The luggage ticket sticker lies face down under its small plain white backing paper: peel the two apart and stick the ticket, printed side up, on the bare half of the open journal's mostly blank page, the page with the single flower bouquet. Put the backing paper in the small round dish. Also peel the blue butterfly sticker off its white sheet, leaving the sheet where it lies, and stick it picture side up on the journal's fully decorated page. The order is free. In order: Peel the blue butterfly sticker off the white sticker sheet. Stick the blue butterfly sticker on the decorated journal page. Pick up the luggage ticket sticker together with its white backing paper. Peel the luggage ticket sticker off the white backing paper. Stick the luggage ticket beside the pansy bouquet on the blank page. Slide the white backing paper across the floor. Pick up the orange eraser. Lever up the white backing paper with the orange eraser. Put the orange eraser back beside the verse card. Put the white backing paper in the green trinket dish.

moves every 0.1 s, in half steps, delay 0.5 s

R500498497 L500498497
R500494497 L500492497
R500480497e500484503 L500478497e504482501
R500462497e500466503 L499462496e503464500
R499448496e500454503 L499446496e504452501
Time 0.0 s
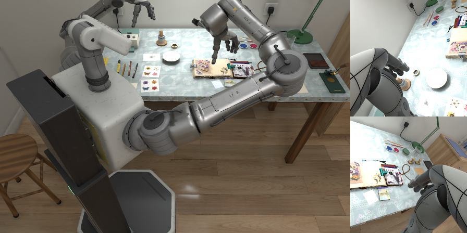C548 R547658481500600500571500570104t509490633i525612635m507613635r489613631e573610387 L457657555500600500429500430104t509510633i525388635m507387635r489387631e370663535

R499444496e499454501 L499442496e506450503
R500450497e500458503 L500450497e506456503
R500456497e500460503 L500456497e503458500
R500462497e503462503 L500460497e501462499
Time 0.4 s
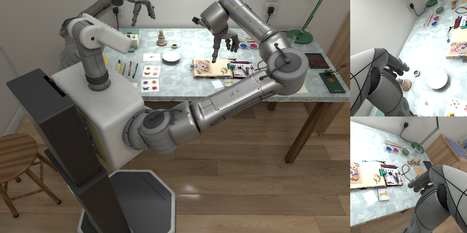C548 R547655481500600500571500570104t509490633i525612635m507613635r489613631e572609387 L457655555500600500429500430104t509510633i525388635m507387635r489387631e370661535

R500472497e503470503 L500472497e499470499
Le499488499
hold
hold
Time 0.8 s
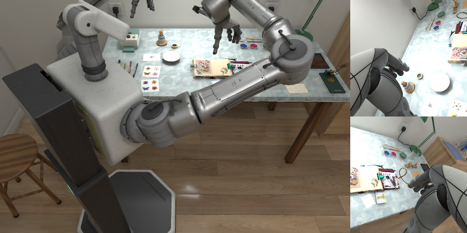C548 R547644481500600500571500570104t509490633i525612635m507613635r489613631e572599387 L457644555500600500429500430104t509510633i525388635m507387635r489387631e370651535

hold
hold
Lt500498501i500498499
R499498496 Lt503481504i501489496m500492499r500497499
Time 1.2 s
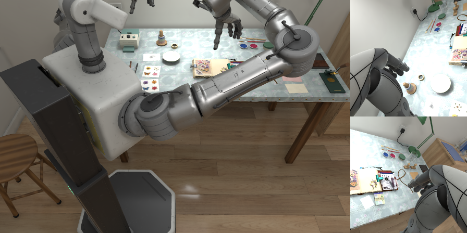C548 R547640481500600500571500570104t509490633i525612635m507613635r489613631e573592388 L457640555500600500429500430104t509510633i525388635m507387635r489387631e370645535

Lt509442502i502473486m499480496r498487496
Lt516410485i503467479m499464488r496478491
Lt518408466i503472478m498458478r494469482
Li502484485r494471480
Lm499484487r496481485
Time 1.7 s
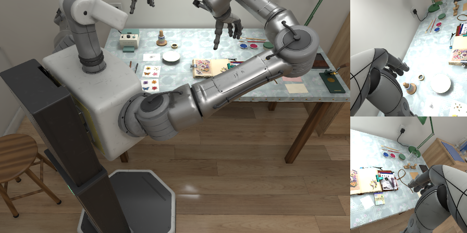C548 R547640481500600500571500570104t509490633i525612635m507613635r489613631e573592387 L457640555500600500429500430104t509509633i525387635m507387635r489387631e370645535

Lm500498498r499496496
Lt501498497i501503502m500523516r501510508
Lt499505500i503512510m500584520r503555523
Lt498511500i503524516m501614479r506601496
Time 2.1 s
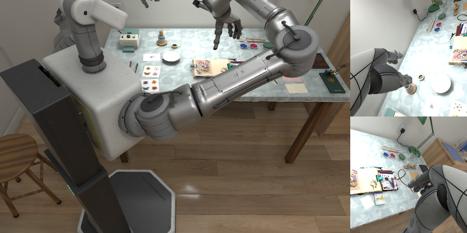C548 R547640481500600500571500570104t509490633i525612635m507613635r489613631e573592387 L457640555500600500429500430049t526414618i528353613m505344619r484359618e370645535

Lt498513499i502519512m501590440r507598453
Lt498511499i501512506m501539439r509555436
Lt499506499i500504501r503513459
Lt500503497i500507502m500500492r499500484
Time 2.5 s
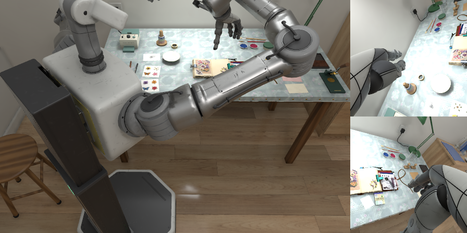C548 R547640481500600500571500570104t509490633i525612635m507613635r489613631e573592387 L457640555500600500429500430030t530398603i529354615m505350623r482354614e370645535

Lt500502499i500499499r500499494
Rt500502501i500502499 Li501498498m500500498
Rt503519504i501511496m500508499r500503499
Rt509558502i502527486m499520496r498513496
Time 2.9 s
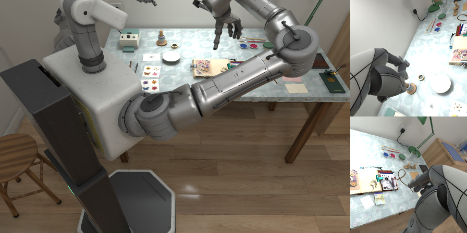C548 R547640481500600500571500570104t509490633i525612635m507613635r489613631e573592387 L457640555500600500429500430000t528412603i531380632m505457574r490460573e370645535

Rt516590485i503533479m499536488r496523491 Lm501499498
Rt518592466i503528478m498542478r494531482 Li500496498
Rr494529479
Rm499515487 Lm500500499
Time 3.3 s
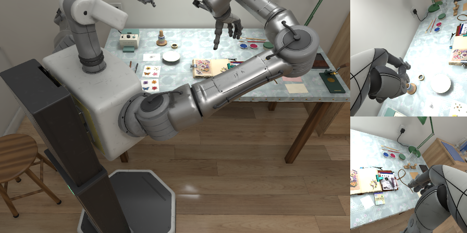C548 R547640481500600500571500570104t509491633i525613635m507613635r489613631e573592387 L457640555500600500429500430000t527415603i530386634m505457571r490459564e370645535

Ri501503496m500502498r499504497
Rt501502497i501495505m500478516r501490509
Rt499495500i502485513m500417520r503445523
Rt498489500i502477518m501385479r506399497
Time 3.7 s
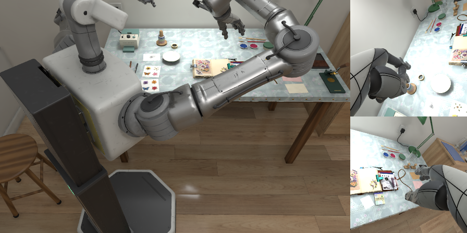C548 R547640481500600500571500570049t526586618i528648612m505656619r484642618e573592387 L457640555500600500429500430000t527415602i531386634m506456570r490459564e370645535

Rt498487499i502474517m501409440r507402453
Rt498489500m501461439r508445436
Rt499492500i500489506r503487455
Rt500497498r499500484
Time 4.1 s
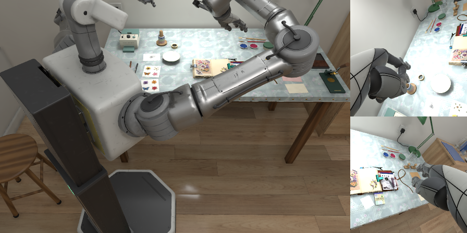C548 R547640481500600500571500570031t530602603i529649610m505650623r482646615e573592387 L457640555500600500429500430000t527415602i530386634m506456570r490459564e370645535

Rt500497500m500501497r499500494
R504504490t500499500m500500497 L506504489500504500500e500498500
R512518475501502499500t500498502 L520518475501514499500e489492497
R519532457503504497500m501500498 L536534460500524497500e494506497
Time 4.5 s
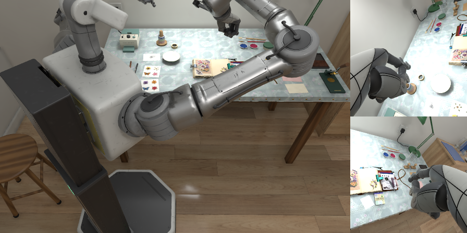C548 R547640481500600500571500570000t528589602i532622630m505543575r490540573e573592387 L457640555500600500429500430000t527415602i530386634m506456570r490459564e370645535

R527542444503506497500 L549546447500534497500e514532500
R531548437503506497500 L556554440499538496500e528552501
R534550437503506497500 L558558439499540496500e534554501
R532550436501506496500 L558558439499540496500e538554499
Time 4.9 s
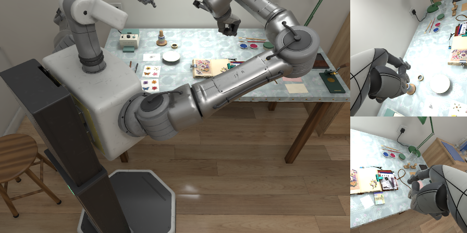C548 R547641480500600500571500570000t528587601i531619631m505543571r489540563e573592387 L458641554500600500427500432000t527415602i530386634m506456570r490459564e369645535

R530552436500508497500 L558558439499542496500e540556498
R530550436501506496500 L558558439499540496500e545558495
R531552437503506497500 L558558439499540496500e544554494
R532550436503506497500 L558558439499540496500e545550492
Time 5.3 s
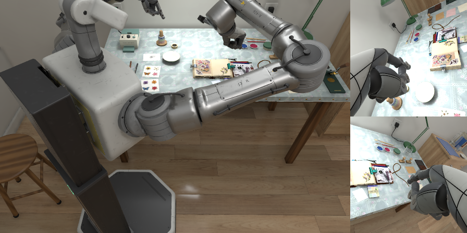C548 R553650469502600502574497567000t527586602i531619631m506543570r489540563e576596377 L468651544502600500413501451000t527415602i530386634m506456570r490459564e371649534

R531550434501506496500 L558558439499540496500e550548491
R530552436501506496500 L559558440499540496500e551550490
R530552436501508496500 L559556440500540494500
R531552437500508497500 L558556442500540494500
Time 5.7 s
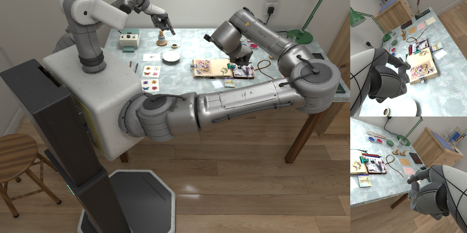C548 R560661457505600504577494564000t527586602i531619631m506543570r489540563e579601364 L480664532504600498403503478000t527415602i530386634m506456570r490459564e379660534

R531550437503506497500 L556558440499540496500
R531550437503506497500 L556558440499540496500
R530550436501506496500 L558558439499540496500
R530550438501506496500 L558558442499540496500
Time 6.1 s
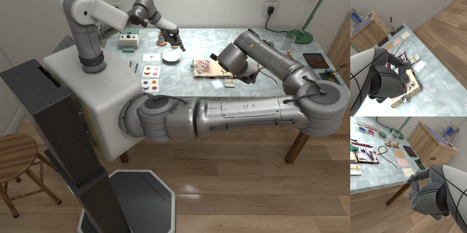C548 R566672444508600505579491560000t527586602i531619631m506543570r489540563e579605350 L493676519505600496400505507000t527415602i530386634m506456570r490459564e389670532

R530550438503506497500 L558558442499540496500
R531550437503508497500 L558556442497540494500e567530474
R530550436501508496500 L556556443500538494500e570528472
R528552437501506496500 L556558443500538494500
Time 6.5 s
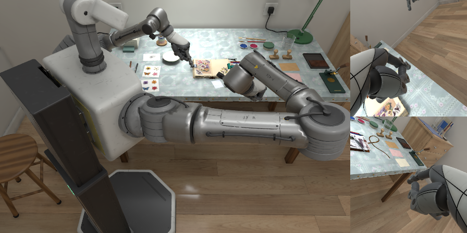C548 R573683431510599506582488556000t527586602i531619631m506543570r489540563e577609337 L505688507506600494407508535000t527415602i530386634m506456570r490459564e400677530

R527552438503506494500 L558558442500540494500
R530550438503506494500 L556558440499540496500
R530550438503506497500 L556556443499540496500
R530550438503506497500 L552552447499536496500
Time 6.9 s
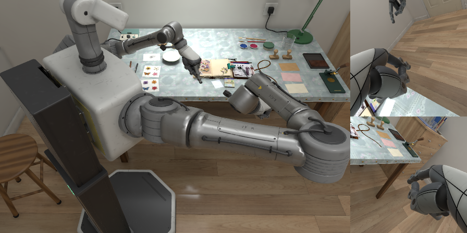C548 R580694418512599507584486552000t527586602i531619631m506543570r489540563e573612325 L518701495506599491421511560000t527415602i530386634m506456570r490459564e413683526

R528550437501508496500 L545544454499530496500
R524544444501508496500 L529530467500522497500
R518532458 L513512485
R512522469500502497500
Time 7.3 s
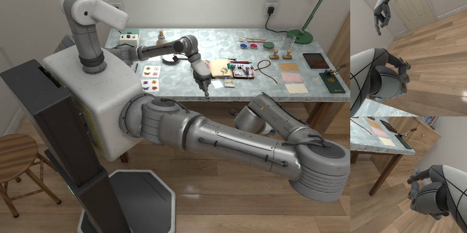C548 R587705406516598508586482548000t527586602i531619631m506543570r489540563e569613316 L530713483506599489442513580000t527415602i530386634m506456570r490459564e429686520

R512520475500502497500
R512522475503504497500e489532477 L496498501
R512522475e481544463
R512522469501504499500e474554456
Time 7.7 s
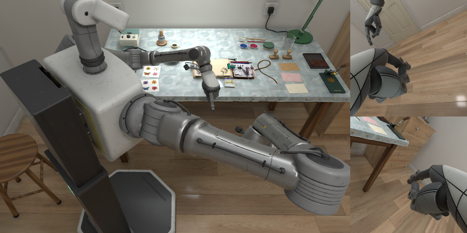C548 R593715394518598509588480544000t527586602i531619631m506543570r489540563e566615310 L539722474505599487459514590000t527415602i530386634m506456570r490459564e442687514

R510518473e474548458
R505512482500502497500e484532474
hold
hold
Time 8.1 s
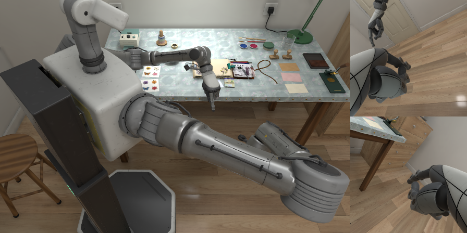C548 R596720389519598510588478542000t527586602i531619631m506543570r489540563e565617307 L539722474505599487459514590000t527415602i530386634m506456570r490459564e443687513

hold
hold
hold
R496496499
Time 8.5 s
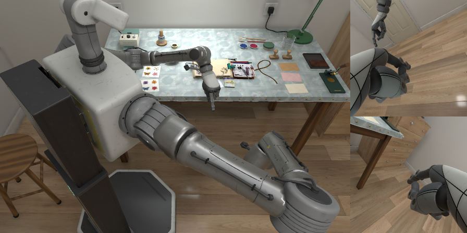C548 R598723384520597510589477541000t527586602i531619631m506543570r489540563e560626299 L539721474506599487459514590000t527415602i530386634m506456570r490459564e443687513

R496494499 L496496499
hold
hold
hold
R490478524500496500500 L480482511500498500500
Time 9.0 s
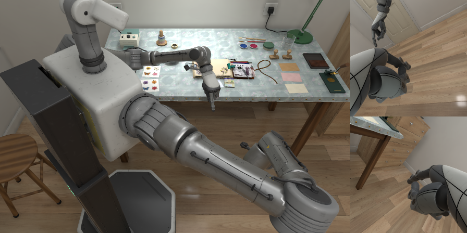C548 R598723384521597510589477540000t527586602i531619631m506543570r489540563e560626299 L539721474505599487459514590000t527415602i530386634m506456570r490459564e443687513

R479460548500490500500 L461464523500494500500
R470444570500484500500 L441452537500490497500
R467444584500482500500 L430450542499490499500
R463452597500478500500 L421460545499488501500
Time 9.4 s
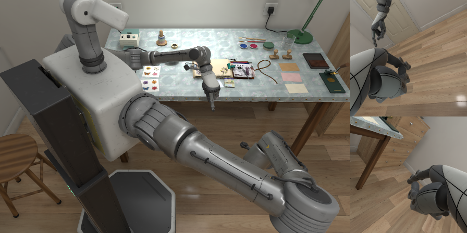C548 R598723384521597510589477540000t527586602i531619631m506543570r489540563e560625299 L539721474506599487459514590000t527415602i530386634m506456570r490459564e443687513

R461466604500476500500 L417472549500486503500
R458478609501476501500 L413482553499486501500
R458482609501476501500 L411486555499486501500
R457484611501474499500 L408488555499486501500
